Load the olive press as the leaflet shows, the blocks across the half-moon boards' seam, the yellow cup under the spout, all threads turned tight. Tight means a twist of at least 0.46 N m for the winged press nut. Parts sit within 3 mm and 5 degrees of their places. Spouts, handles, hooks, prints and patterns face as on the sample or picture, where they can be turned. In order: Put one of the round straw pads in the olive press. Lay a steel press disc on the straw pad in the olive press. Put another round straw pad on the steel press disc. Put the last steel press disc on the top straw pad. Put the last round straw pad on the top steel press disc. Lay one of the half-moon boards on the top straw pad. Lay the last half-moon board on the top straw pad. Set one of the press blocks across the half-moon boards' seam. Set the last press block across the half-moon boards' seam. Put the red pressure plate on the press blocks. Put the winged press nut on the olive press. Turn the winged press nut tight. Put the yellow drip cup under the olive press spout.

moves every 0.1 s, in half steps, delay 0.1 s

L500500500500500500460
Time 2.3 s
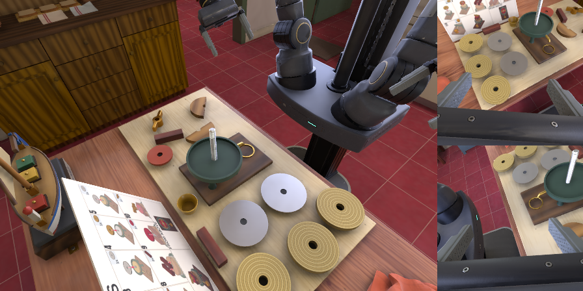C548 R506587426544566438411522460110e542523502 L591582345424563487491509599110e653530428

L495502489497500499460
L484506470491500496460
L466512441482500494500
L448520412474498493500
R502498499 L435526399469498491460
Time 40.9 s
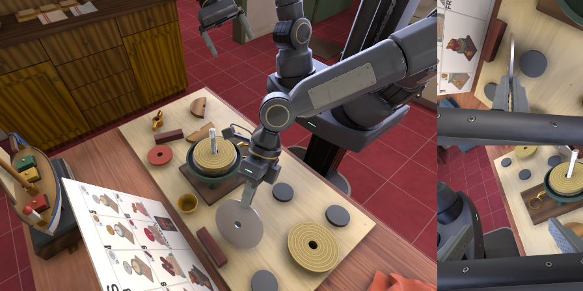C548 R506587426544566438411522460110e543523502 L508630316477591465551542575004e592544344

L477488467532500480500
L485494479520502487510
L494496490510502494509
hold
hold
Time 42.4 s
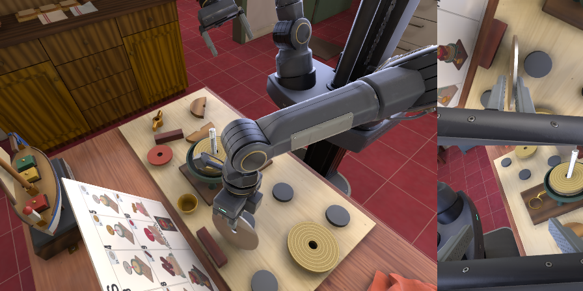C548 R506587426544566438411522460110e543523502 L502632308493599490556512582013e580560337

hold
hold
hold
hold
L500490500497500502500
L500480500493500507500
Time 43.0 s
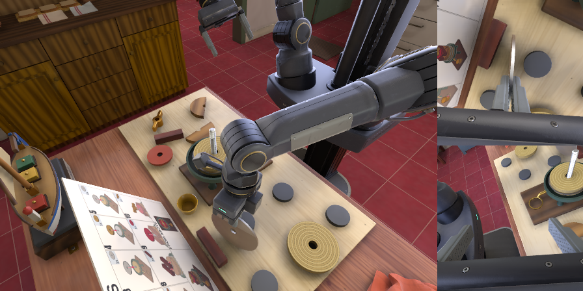C548 R506587426544566438411522460110e543523502 L502632308494599490556512582004e580560337

L499466503487500510500
L500454507483502515500
L498452523481506519500
L497456533479508523500
L496464543478510525500
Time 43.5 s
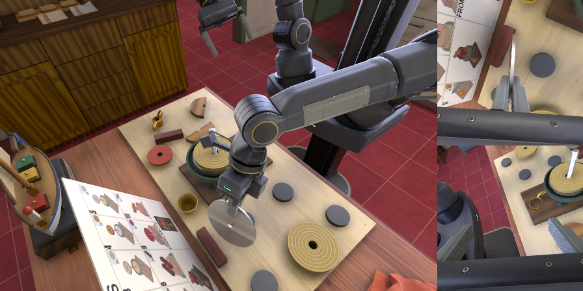C548 R506587426544566439411522460110e543523503 L501623311481595477556530577004e587552340

L498468546479512527500
L499468548479514527500
L497468549478514525500
L497468552478512525500
L498468550477512528500
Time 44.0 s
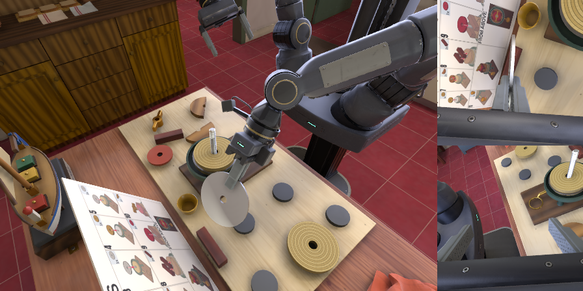C548 R506587426544566439411522460110e543523502 L500615323455581463553558562004e598538347

L498468550479514527500
L498468550479514527500
L498470550478512525500
L500470552477512528500
L500474552477512528500
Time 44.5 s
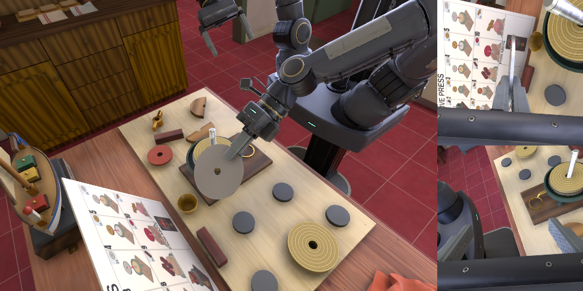C548 R506587426544566439411522460110e543523502 L499608337433559455542580542004e603530357

L499482555477514528500
L498490553477514528500
L498494558477514528500
L499496559477514528500
L499496559477514528500
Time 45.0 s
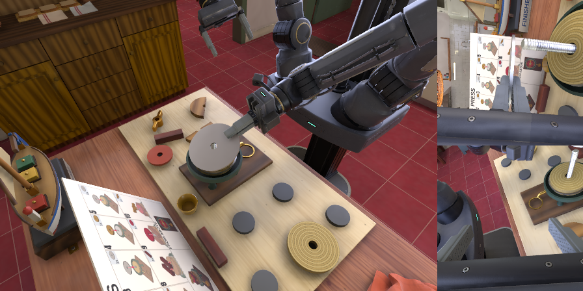C548 R506587426544566438411522460110e542523502 L498605351416530455524595519004e600532355

L501498554479512527500
L502498548483512525500
L503496536487508517500
L502496522491504512500
L502496511
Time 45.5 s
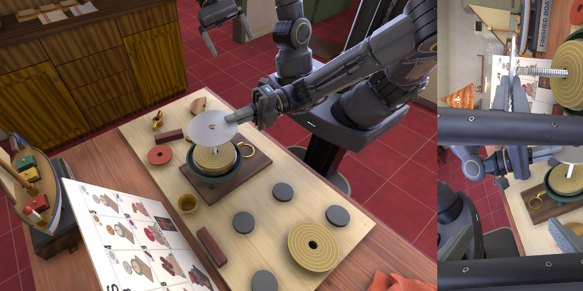C548 R506587426544566438411522460110e543523502 L498605364408506461505600503004e587540352

hold
hold
L503498501
L500502500498500504500
L500506500
L500508500
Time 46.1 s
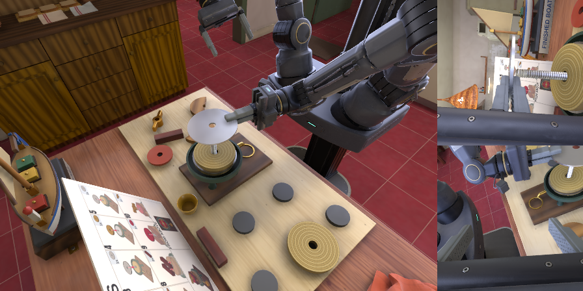C548 R506587426544566438411522460110e543523502 L498606365408504462503600502004e584542351

L503518501
L503528501500500500500
L503548501501500494500
L501558502502500492500
L503562501504500491500
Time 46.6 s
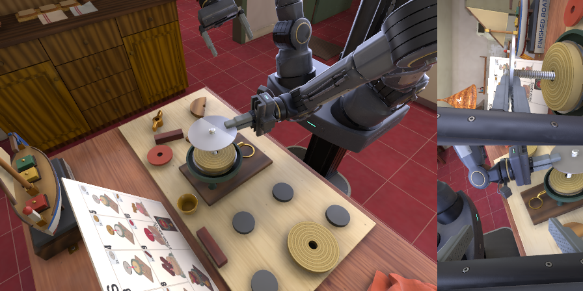C548 R506587426544566438411522460110e543523502 L498613364408505462505600502004e579547350

L503554501503500493500
L503536501501500497500
L501520502502500499510
L501506502500500500509
L503498501
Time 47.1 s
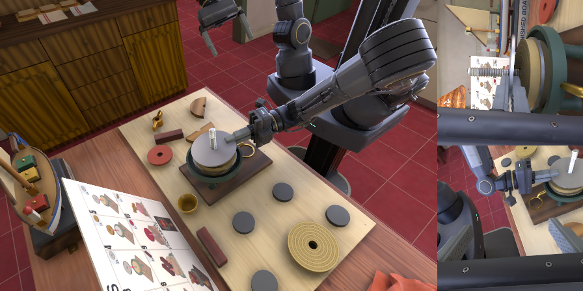C548 R506587426544566438411522460110e543523502 L498626364408512462511599505004e572555348

hold
hold
hold
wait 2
R492498479495504503476 L506498501502500496500
R480498453486508508500 L508498502505500492500
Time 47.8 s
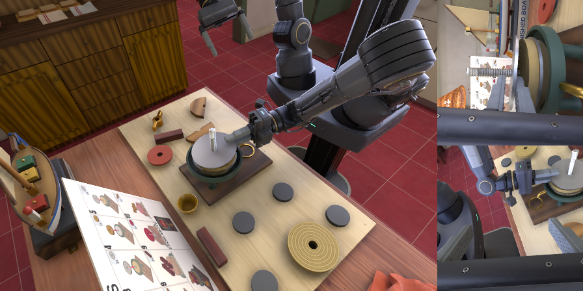C548 R506587426544566438411522460110e543523502 L498626364408512462511599504013e572555348

R463498422477516512500 L515498502507500484500
R448496398471526514500 L522500505510500478500
R433496384467534516500 L523500507510500475500
R427496390469540515500 L523500507510500478500
R420500402474544511500 L524494509507500484500
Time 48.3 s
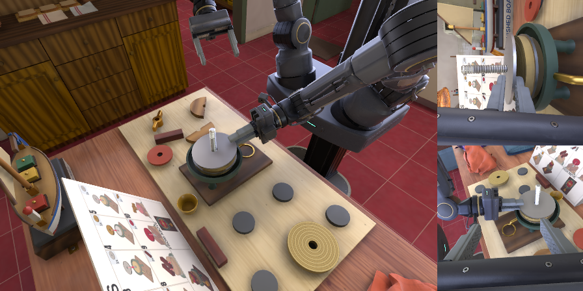C548 R494587404525554420404506474086e535524497 L502627365412529463527596511013e580546349

R417508415481550507500 L527488509504500491500
R417522434488554503500 L534480509502500496500
R422534454496552500500 L544476503502494499531
R429550473504554495500 L559484485502484499500
R440562490511552491500 L568498462503474498500
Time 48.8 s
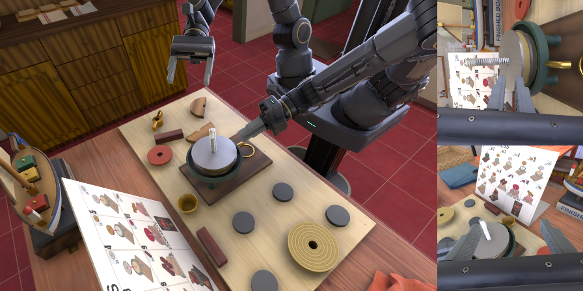C548 R472591383484542411402499518086e525527488 L510623367415538463534593515013e589538353

R458580508520550483500 L577520438504462495500
R472592522527546479500 L582536420506454494500
R494592532531540478500 L579542418506454494500
R513590539535532476500 L576540422504456495500
R533592550539526471500 L579542423504454495500
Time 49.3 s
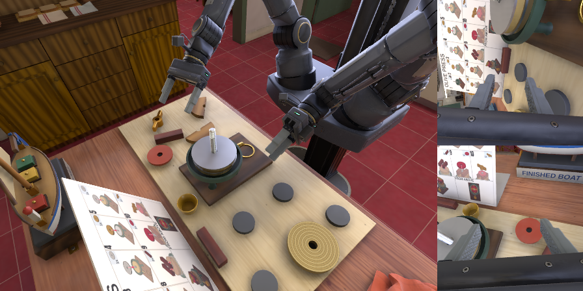C548 R462612385457562434418504558086e518530480 L529629351433543439530590530044e592538351

R551590555543522466500 L582544420506452494500
R570584563545516463500 L582542420506452494500
R583572566546510460500 L577538426504456495500
R580554561540506466500 L563530442503464498500
R559530541527502476500 L542520465503476498500
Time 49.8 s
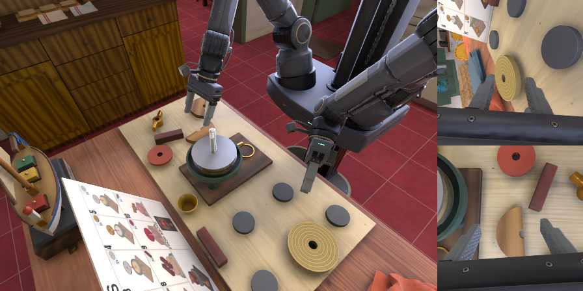C548 R476636401473592472431502573086e510535478 L551640330466549420518587545044e591544345

R535512525517500485500 L522510482502486499500
R514502510 L507502496
hold
hold
hold
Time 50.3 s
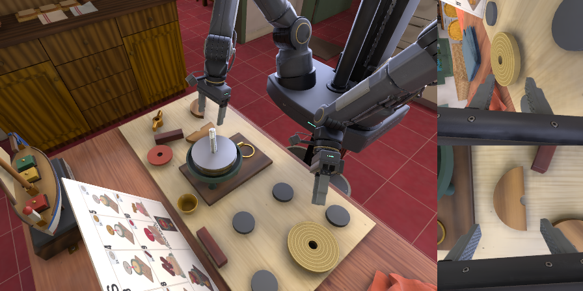C548 R485640406485598486432500573086e509537477 L556643324476550417514587548044e592545343

hold
hold
L499496503
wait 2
L500500500
L499504494
L498508485
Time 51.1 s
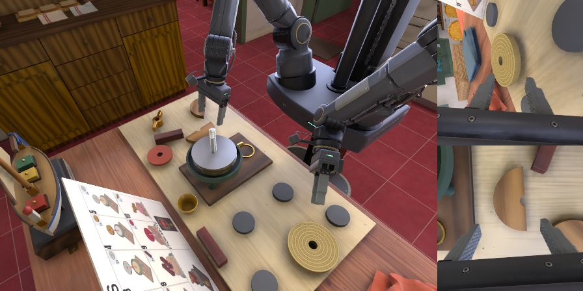C548 R485640406485598486432500573086e509537477 L556643324476550417514587548044e592545343

L495516473
L491524463499500498500
L489526460
L490522461
L494512471
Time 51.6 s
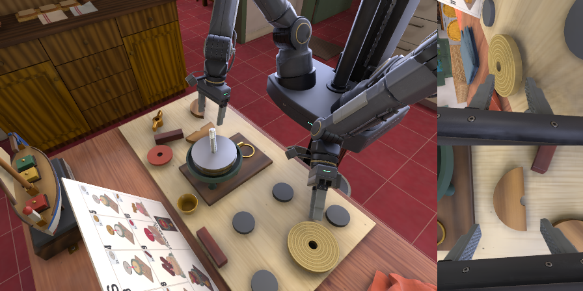C548 R485640406485598486432500573086e509537477 L553649315476550417514587548044e591549339

L496506482
L497502488
L498502489500500500460
L499502491498500501460
L500502493498500501460
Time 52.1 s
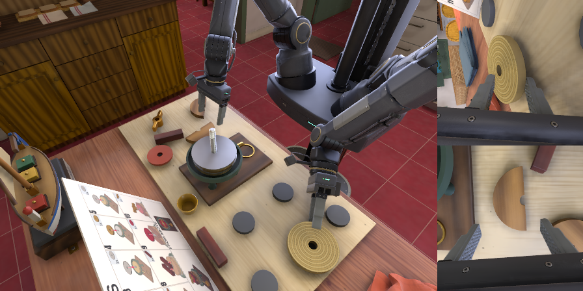C548 R485640407485598486432500573086e509537477 L552650312476550417515586548043e592550338

hold
L501502497498500501462
hold
hold
L500500504502500499500
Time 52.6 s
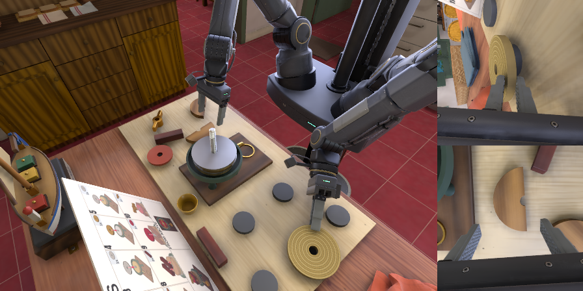C548 R485640406485598486432500573086e509537477 L552650311476549416514587547016e592551337

hold
hold
L502500503
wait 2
L502494503
L502486503500500500500
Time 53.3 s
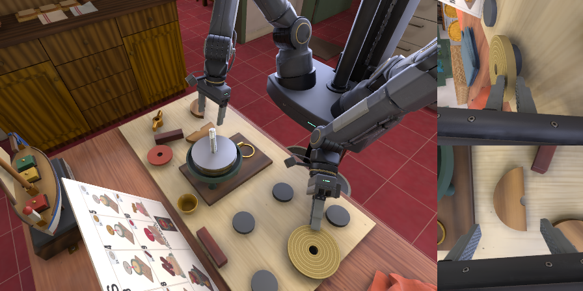C548 R485640406485598486432500573086e509537477 L552650311476549416514587547015e591551338

L501472506494500501500
L503456508489500502500
L499440513484502505500
L493428519481506507500
L475422535480514510500
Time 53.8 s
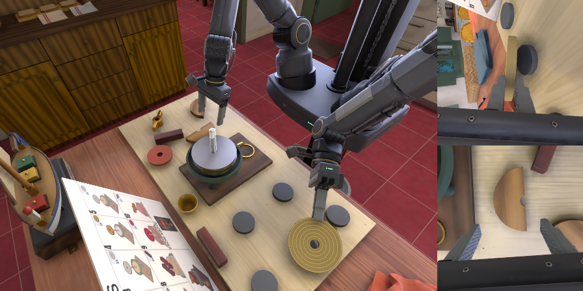C548 R485640406485598486432500573086e509537477 L552640313473541413512591539013e593546341

L456420551481524512500
R501500502 L435420566483534511500
L424420575486540511500
L419418581489542512500
L421422582487542510500
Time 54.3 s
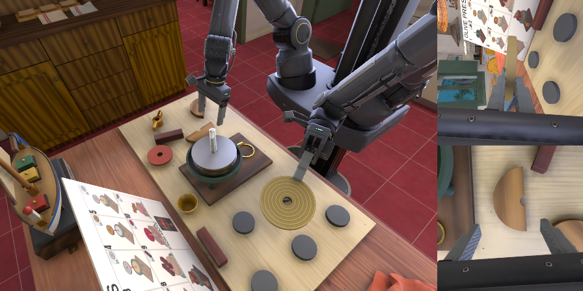C548 R485640406485598486432500573086e509537477 L536619329447525419511597522013e596537350

L421426585487544510500
L421434585489542512500
L423454584489540512500
L426480582489538509500
L431498578491536508500
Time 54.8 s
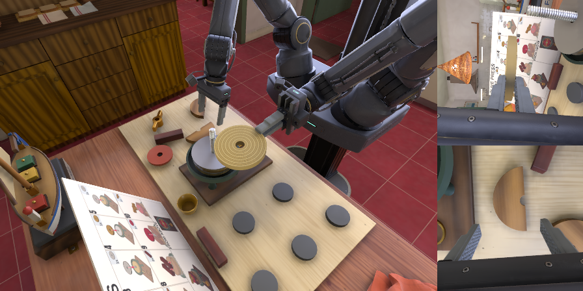C548 R485640407485598486432500573086e509537477 L515603351418511444508599508013e599532357

L440506570491530508500
L457508553494522506500
L473506533498514504500
L489502516
L499500506499502503500
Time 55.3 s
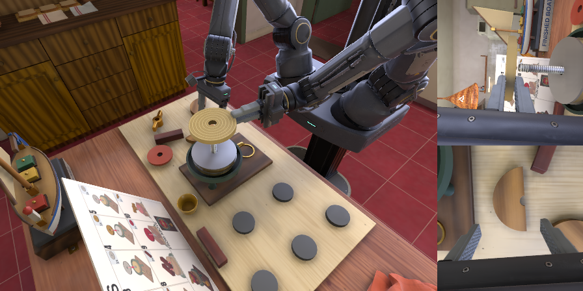C548 R485640407485598486432500573086e509537477 L502604365408504462504600502013e587537356

hold
hold
hold
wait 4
R499508498 L502500499
R498520497 L502504499499500498500
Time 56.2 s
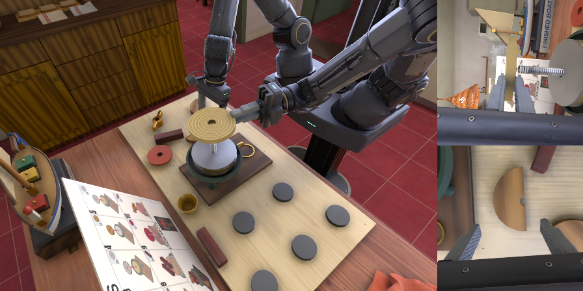C548 R485640407485598486432500573086e509537477 L502605366408504462503600502012e586538356

R495536496 L502506499
R493548493500498500500 L503508501
R493552493 L503520501502500499500
R496544493500500500500 L503532501501500497500
R498530497 L500548500502500496500
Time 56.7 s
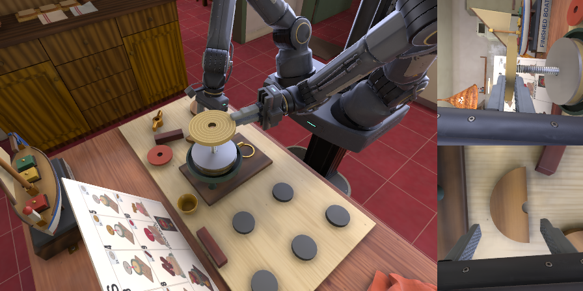C548 R483650405485598486431500572086e504542471 L502608365408505462505600502012e584539355

R499516498500500500464 L500558500501500494500
L500558500501500494500
L503552501501500494500
L503536501
L501520502502500499510
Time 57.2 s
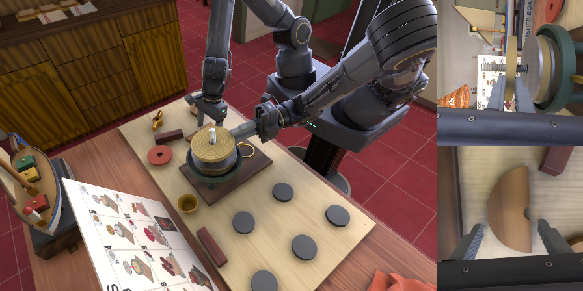C548 R482655404485598486431500573072e502544469 L502622365408511462510599503012e574549352

hold
hold
hold
R501500502500500500490
hold
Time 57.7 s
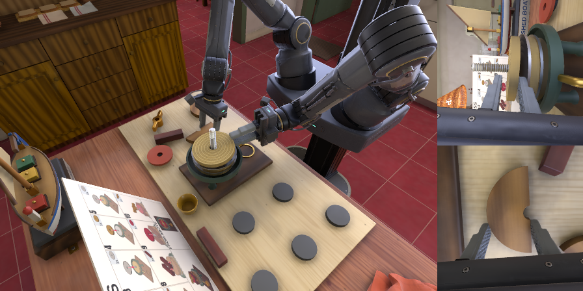C548 R482655404485598486431500573058e502544469 L502625365408511462511599504023e572551351

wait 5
R501492502 L503498501503500493500
R502482499 L503500501505500485500
R502460499498496501500 L504498502510500475500
R503440501498490501500 L507498503513500468500
R503418501500480500500 L512496504512500474500
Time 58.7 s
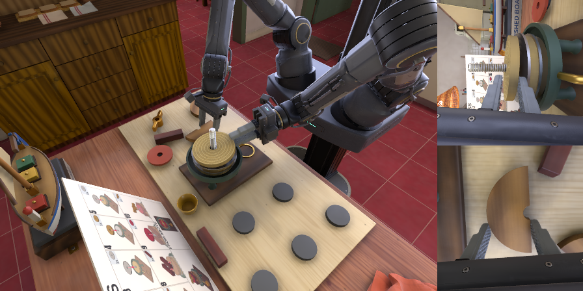C548 R482651404485598486431500572058e503542471 L502625365410523463521597508023e578545352

R502402499500468500500 L516490507508500483500
R503388498500460500500 L527480509
R504384500500458500500 L535472507503498498540
R504380500500454500500 L535470488513490501540
R503380498500454500500 L527472464522480505540
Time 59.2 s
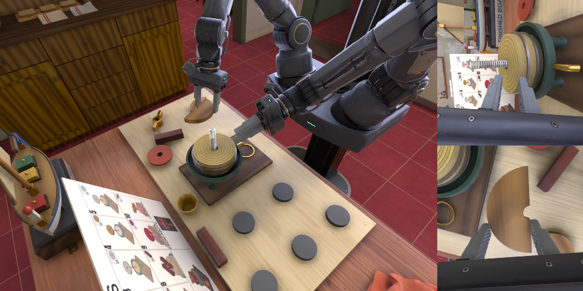C548 R483625404490598482413500549058e510536484 L507621367414538465534593515022e590535356

R506392491501454502500 L512484436532470506540
R512404478501454502500 L500496413542464507540
R523432453502454499500 L496500403546462509540
R531458429502456499500 L496502403546462509540
R537482408500456500500 L495502404545460507536
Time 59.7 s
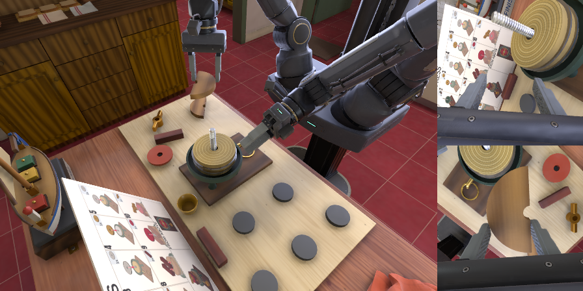C548 R486598399499598480400500507058e511535485 L510618348423546455520583552074e602532354

R542498401498456501500 L496502406545460507500
R538516413498456501500 L497502408544462510500
R532532431500458500500 L497504408544462510500
R522556456500460500500 L497510408546460509500
R512574481498462501500 L495520413545460507500e485520476
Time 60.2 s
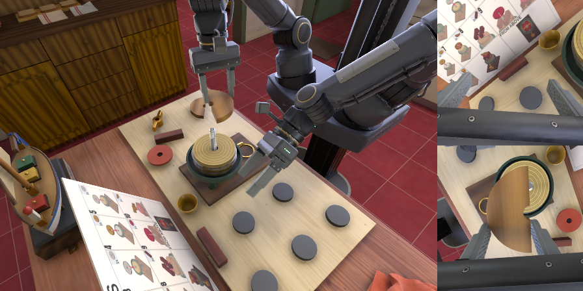C548 R495599375507598481406500466058e503544464 L508619322436560452488554584110e606533351

R505582497497464499500 L497530415546460509500
R501572502499472498500 L496540422545462507500
R502554503500480500500 L497542427543462509500
R502532503500488500500 L496538437538466507500
R503512501500494500500 L500526455528476504500
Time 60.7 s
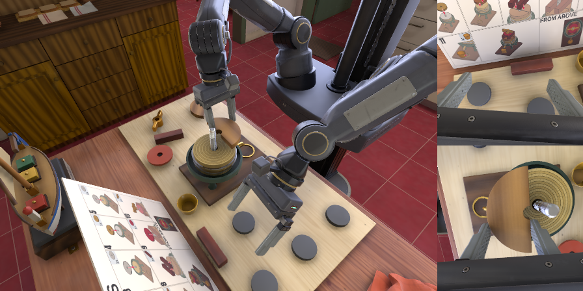C548 R496618373512598484419500441058e497553460 L506628300447575460454514587110e602542341

L500516474518486503500
L501506490508492502500
R500498504
hold
hold
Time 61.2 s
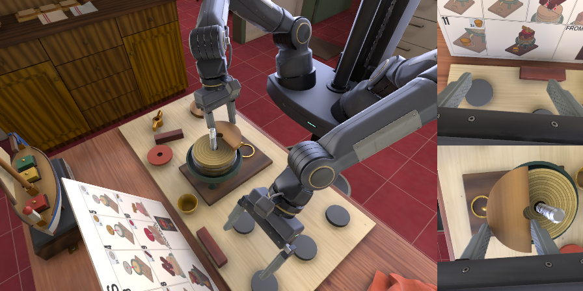C548 R497620372513598484421500439058e496554460 L506633292450579465442500582110e601549335

hold
hold
R502496503
L499496503
hold
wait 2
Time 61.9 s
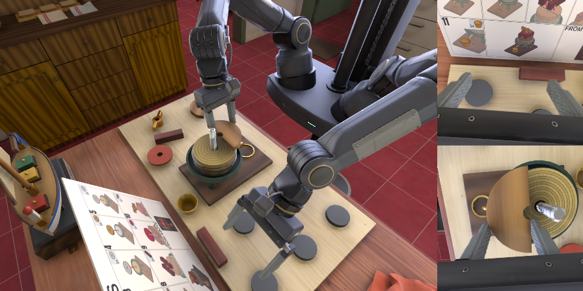C548 R497620373513598484421500439058e496554460 L506633292450579465442500582110e601549335

R497502499
R493504497
R490510492
R485514488
R485516488
R486514490
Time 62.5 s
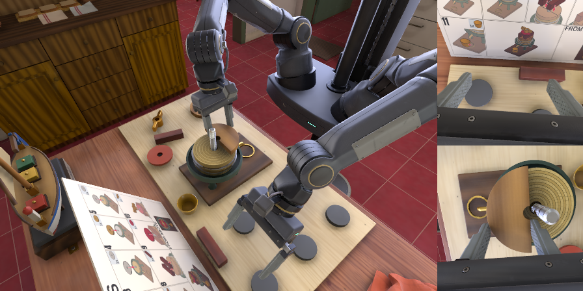C548 R494622371513598484421501439058e496556458 L506633292450579465442500582110e601549335

R494508494499500503500
R498504497499500503515
R500500500500500500500
R499500503
hold
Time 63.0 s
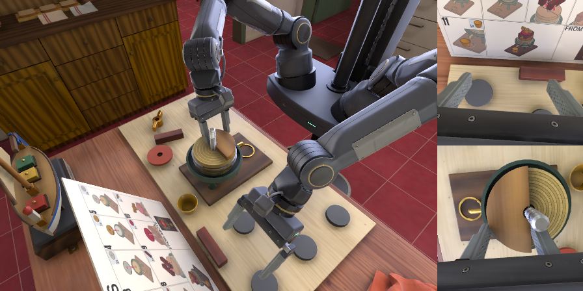C548 R492625369512598484421500439058e495558455 L506633292450579465442500582110e601549335

hold
hold
hold
hold
R500494504 L490506514502500496500
R499486506 L475516528507500489500
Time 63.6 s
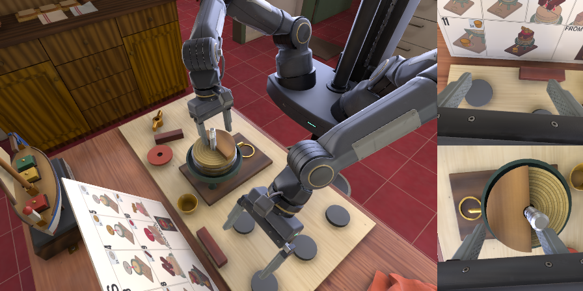C548 R492625369512598485421500439073e495558455 L506633292450579465442500582110e601549335

R497480507 L454528547515500479500
R495474510 L444534558519500474500
R491468520 L452530556517500478500
R485464533500504500514 L469520541511500484500
R480472555500510500500 L487506520505500492500
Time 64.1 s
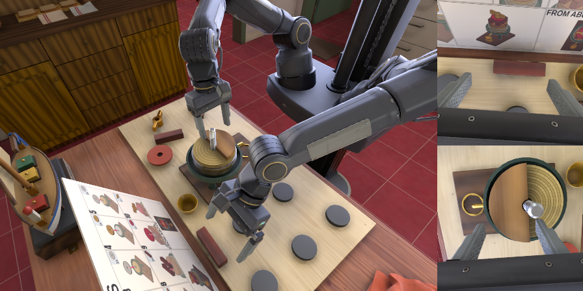C548 R491620371512598484421500439073e496556458 L495640303465590475442500582110e587558334

R476490579500516500500 L495500508
R474514601500520500500
R474532613500524500500
R471540620500528500500e521472598
R473542618500530500500
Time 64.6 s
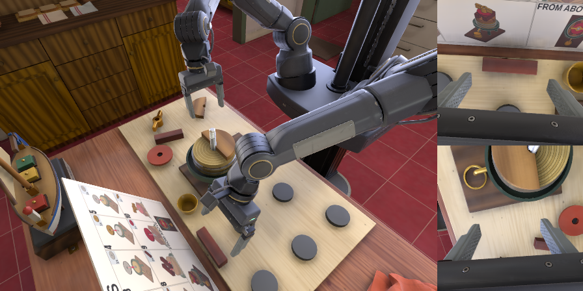C548 R484620393509598483412500452087e497549478 L493641306468592477442500582110e584560335

R474542620500530500500
R474540617499528498500
R473540618500526500500
R473542618500528500500
R475540612500526500500
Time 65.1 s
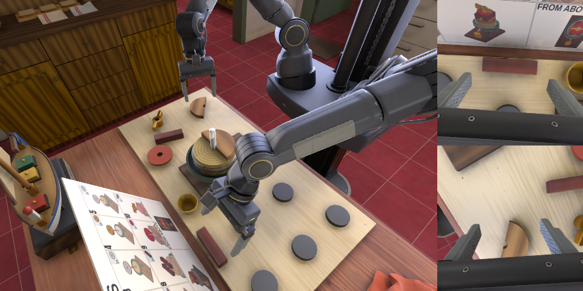C548 R476631425505598480403500477087e506543501 L493641306468592477442500582110e584560335

R478536601500524500500
R485526575500518500500
R491514546500510500500
R497504521
R500500507
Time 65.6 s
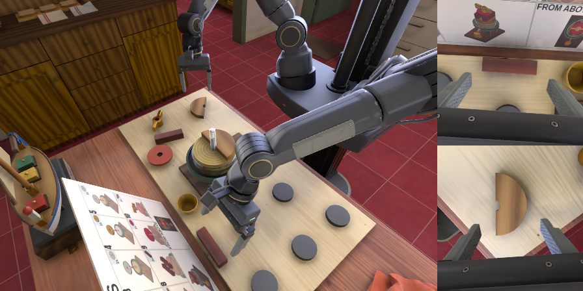C548 R471640447501598479400500495087e513541511 L493641306468592477442500582110e584560335

hold
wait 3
R503498498 L503498498
hold
hold
hold
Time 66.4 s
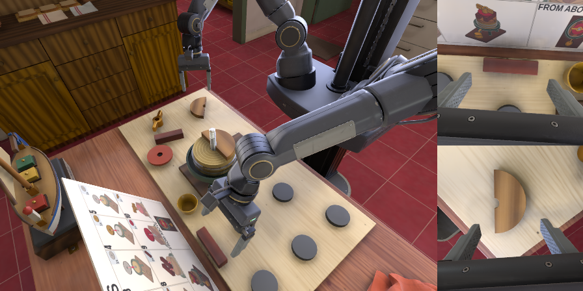C548 R471640448501598479400500496087e513541511 L493641305468592477442500582110e584560335

R502508499500506500500
R503520498502510499500
R504538495502514499500
R503550493500514500500
R502552492
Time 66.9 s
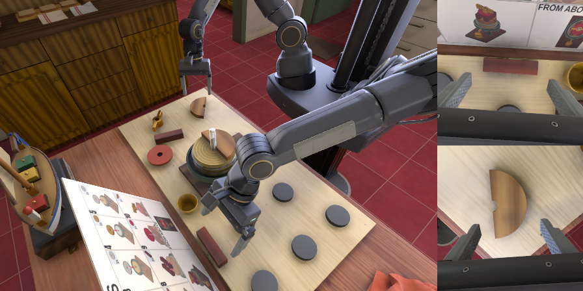C548 R471646447500598480400501503087e510542510 L493641306468592477442500582110e584560335

R502544492
R503530493
R502516496
R502506499
hold
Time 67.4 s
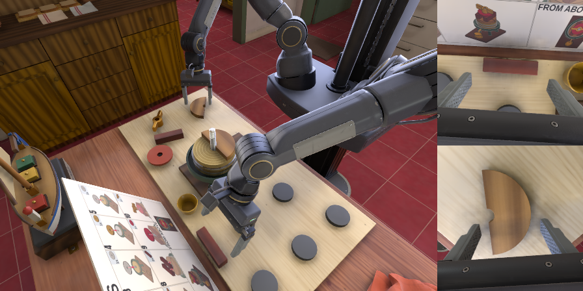C548 R471655445499598479400500505087e504547508 L493641306468592477442500582110e584560335

hold
R503498501501502502464
hold
R502498499500500500500
hold
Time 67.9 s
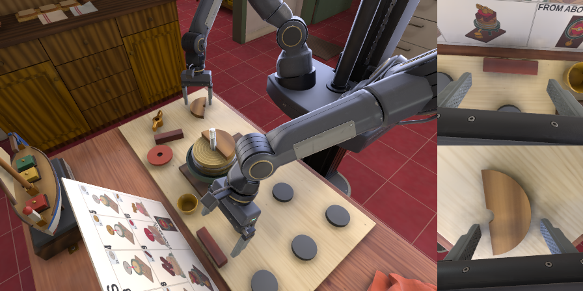C548 R471655445498598480400500506081e504547508 L493641305468592477442500582110e584560335

R501498502
hold
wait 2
R503496501 L503500501
R503490501500500500490e498490497 Le494498499
R502480499e498480497 L503500501e493492497
